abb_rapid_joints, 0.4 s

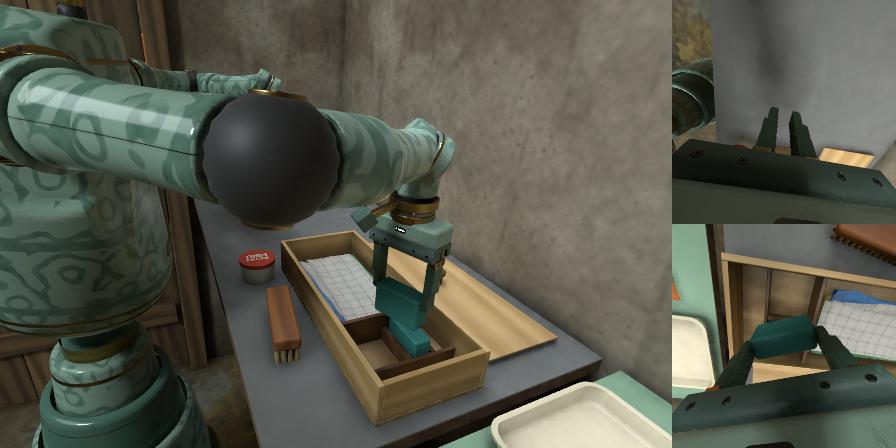R joints 96 51 -98 96 118 -98 48, 505 -287 945, -1 0 -100, -45 90 0, 79. L joints 84 67 -77 126 123 -114 10, 391 289 986, 1 0 -100, 100 8 1, 16. Torso joints 328. Base. Camera 242 -729 1263, 30 87 -39, 95 -31 3
T_ROB_R: MoveAbsJ [96.1,51.4,-97.9,96.0,118.4,-97.7,48.1], vmax, fine, tool0;
T_ROB_R: g_MoveTo 79.4;
T_ROB_L: MoveAbsJ [84.3,67.2,-77.4,125.6,123.4,-113.7,9.9], vmax, fine, tool0;
T_ROB_L: g_MoveTo 16.3;
Set_torso [327.6];
Set_base [0.0,0.0,0.0];

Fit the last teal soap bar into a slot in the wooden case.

T_ROB_R: MoveAbsJ [96.2,44.8,-98.1,85.6,119.6,-97.1,53.9], vmax, fine, tool0;
T_ROB_R: g_MoveTo 73.6;
